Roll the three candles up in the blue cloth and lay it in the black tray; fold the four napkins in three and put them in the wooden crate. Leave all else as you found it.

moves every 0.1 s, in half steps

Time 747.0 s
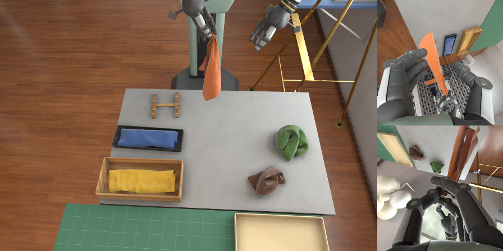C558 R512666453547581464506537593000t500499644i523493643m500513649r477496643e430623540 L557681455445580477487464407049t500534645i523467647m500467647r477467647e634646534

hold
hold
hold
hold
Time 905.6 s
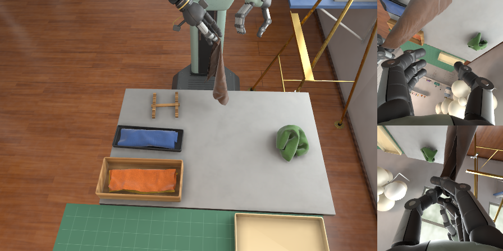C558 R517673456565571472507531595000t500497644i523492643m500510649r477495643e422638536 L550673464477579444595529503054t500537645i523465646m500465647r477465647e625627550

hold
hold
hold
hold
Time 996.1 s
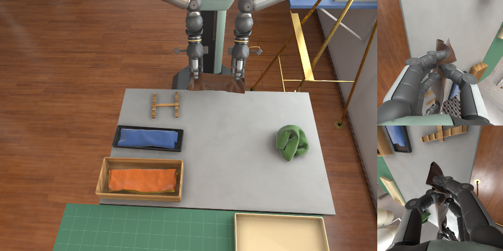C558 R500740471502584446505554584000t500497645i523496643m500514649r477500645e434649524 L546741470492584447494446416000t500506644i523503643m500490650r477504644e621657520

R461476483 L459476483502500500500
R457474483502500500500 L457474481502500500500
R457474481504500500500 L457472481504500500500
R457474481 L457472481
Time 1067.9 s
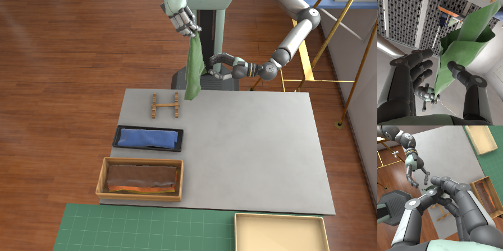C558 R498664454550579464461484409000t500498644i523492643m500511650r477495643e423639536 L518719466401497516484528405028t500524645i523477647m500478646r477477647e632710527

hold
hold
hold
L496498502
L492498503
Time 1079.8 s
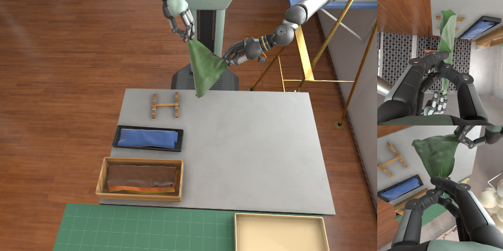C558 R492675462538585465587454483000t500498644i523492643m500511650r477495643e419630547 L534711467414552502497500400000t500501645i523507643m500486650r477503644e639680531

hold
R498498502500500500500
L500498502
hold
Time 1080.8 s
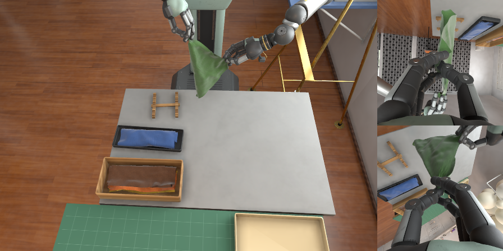C558 R492675462539585465587454484000t500498644i523492643m500511650r477495643e419630547 L534710467414552502497500400000t500501645i523507643m500486650r477503644e640680531

R496502504493488507500 L504494504496498494500
R496508506487476515500 L512490505493498491500
R497510510487472517500 L514488505493498489500
R499510510489472515500 L514488505493498489500
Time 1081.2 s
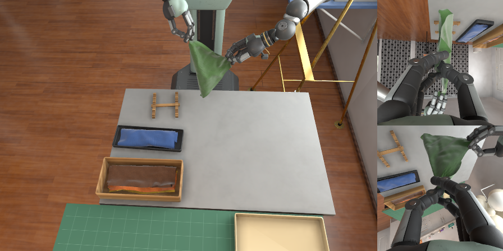C558 R492677463536586464593462502000t500498644i523492643m500511650r477495643e419629548 L537709468418557499499496400000t500501645i523507643m500486650r477503644e640677532

R498508506489472513500 L514488503493500489500
R498508506487472515500 L514488503493500489500
R499508508487472515500e507490507 L512488503493498489500
R499508510489472515500e506490506 L514486505493498489500
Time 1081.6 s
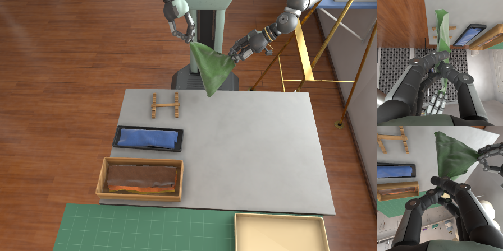C558 R492679464534587464593474525000t500498644i523492643m500511650r477495643e420628549 L540707468423564495499491400000t500501645i523507643m500486650r477503644e640674534

R499508510489470515500e506494502 L514486505493498489500
R501510508489470513500e506494502 L512488503493500489500
R500510506489472513500 L512488503495500488500
R499510508489472515500 L512486503493498489500
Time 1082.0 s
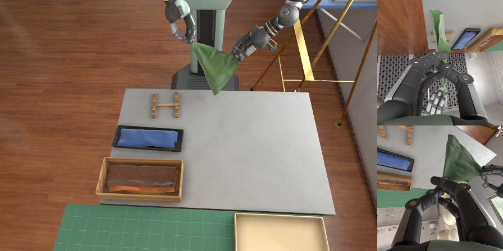C558 R493682466532588464587487547000t500498644i523492643m500511650r477495643e420626551 L543705468429570491499486401000t500501644i523507643m500486650r477503644e640670534

R499510508489472515500 L512486503493498489500
R501508508489472515500 L512486503493500489500
R503510508491470515500 L510486503493500489500
R503510510491470515500 L510488503493498489500
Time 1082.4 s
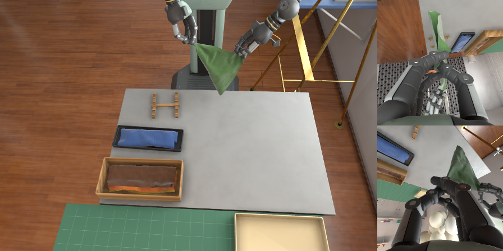C558 R493685467530589465575500566000t500498644i523492643m500511650r477495643e421625551 L546702468435575487498481402000t500501644i523507643m500486650r477503644e640666535

R503510510491472513500 L510486503493498489500
R503510510491472513500 L510486503493498489500
R503512508491470515500 L510486503493498489500
R503512508491470515500 L510486503495500488500
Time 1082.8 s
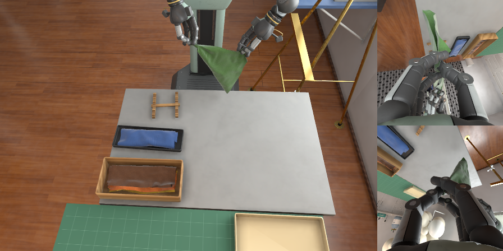C558 R494687468528589465559513580000t500498644i523492643m500511650r477495643e423624552 L549700468441579482498476403000t500500644i523507643m500486650r477503644e639663536

R503510508491470515500 L510486503495500488500
R503510510491472515500 L510486503493498491500
R503510510491472513500e512490505 L510484503493498491500
R505512510491470513500 L510484503493498489500e492478503
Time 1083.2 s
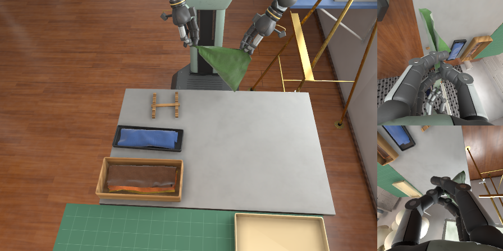C558 R496690470526590465538523589000t500498644i523492643m500511650r477495643e425622553 L552697468448582478496472404000t500500644i523507643m500486650r477504643e638660536

R505512510491470515500 L506484504493498489500e490472505
R505512510491470515500 L506486504493498489500e490472505
R505510508493472513500 L508488503493500489500e490474505
R503508508493476511500 L508488503495500490500e490476505
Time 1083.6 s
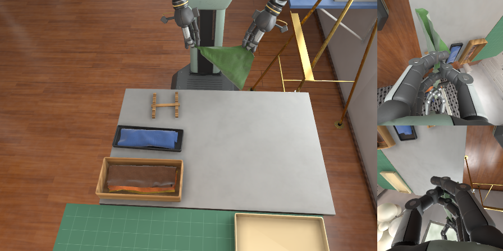C558 R497693471525591466515532594000t500498643i523492643m500511650r477495643e427620553 L553695468455585473494467406000t500500644i523507643m500486650r477504643e637654538

R501508508495482508500 L506490502495498492500e492480505
R500504506496488506500 L504492502e494484504
R498502504498494504500 L502494504498500496500
hold
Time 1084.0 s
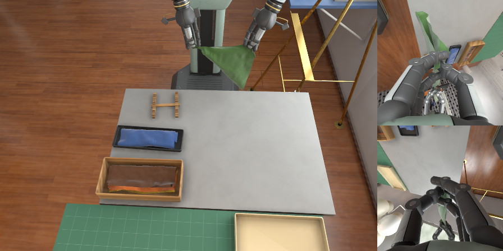C558 R498694472524591465506535594000t500498643i523492643m500511650r477495643e428620554 L554694468458586471494466406000t500500644i523507643m500486650r477504643e636651539

L500498502500500500500
hold
hold
hold
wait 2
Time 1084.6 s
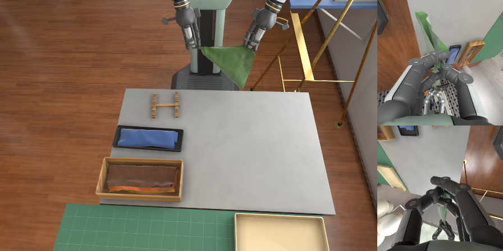C558 R498694472524591465506535594000t500498643i523492643m500511650r477495643e428620554 L554694468458586471494466406000t500500644i523507643m500486650r477504643e636651539

L496498502
L492498503
L490498503
L490498503
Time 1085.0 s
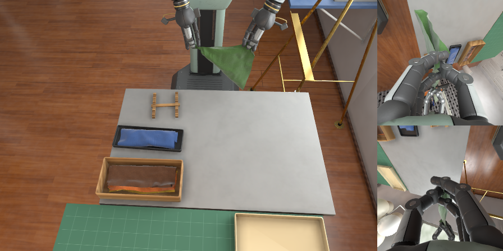C558 R498694472524591465506534594000t500498643i523492643m500511650r477495643e428620554 L553694468458586471494466406000t500500644i523507643m500486650r477504643e635650539

L490498503
L490498503
L492498503
hold
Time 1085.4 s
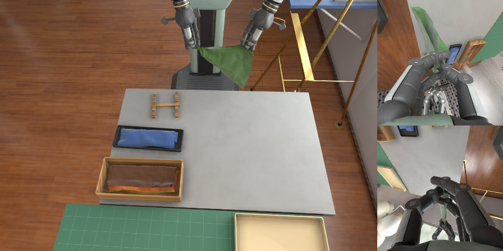C558 R497694472524591465506534594000t500498643i523492643m500511650r477495643e428620554 L552694468458586471494466406000t500500644i523507643m500486650r477504643e634650538

hold
hold
hold
Lt500488493i500499500m500518493
Lt500492495i500498501m500516494r500498501
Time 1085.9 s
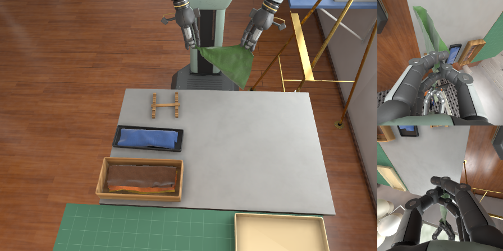C558 R497694472524591465506534594000t500498643i523492643m500511650r477495643e428620554 L551694468458586471494466406000t500500644i523507643m500486650r477504643e634650538

Lt500494497i500497502m500515495r500497502
Lt500495498i500496502m500514495r500496502
Lt500496498
Lt500497499i500497501m500513496r500497501
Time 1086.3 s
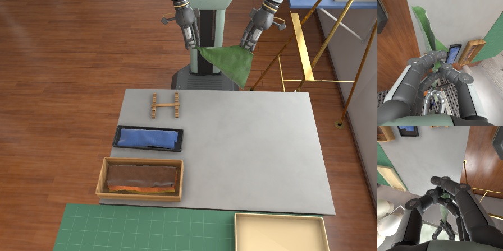C558 R497694472524591465506534594000t500498643i523492643m500511650r477495643e428620554 L551694468458586471494466406000t500500644i523503645m500486650r477501645e634650538

Lm500512496
Lt500498499
hold
Lt500498499
hold
Lm500511496r500499501
Li500499501
Lt500498499
hold
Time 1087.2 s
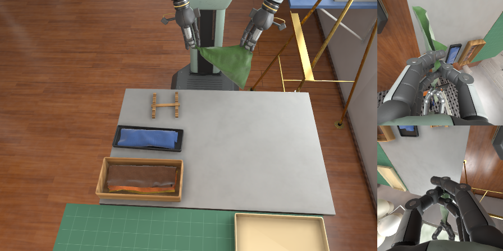C558 R497694472524591465506534594000t500498643i523492643m500511650r477495643e428620554 L552694468458586471494466406000t500501644i523500646m500486650r477498646e634650538

L500498504t500499500
L502498504
L504498502
L504498502
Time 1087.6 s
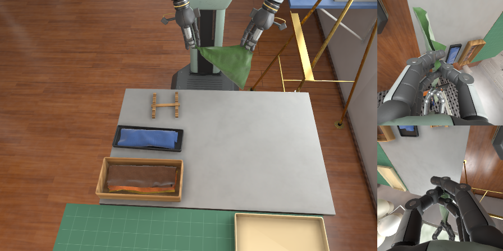C558 R497694472524591465506534594000t500498643i523492643m500511650r477495643e428620554 L552694468458586471494466406000t500502645i523500647m500487650r477498646e635650538

L504498502
L504498502
L504498504
L504498504
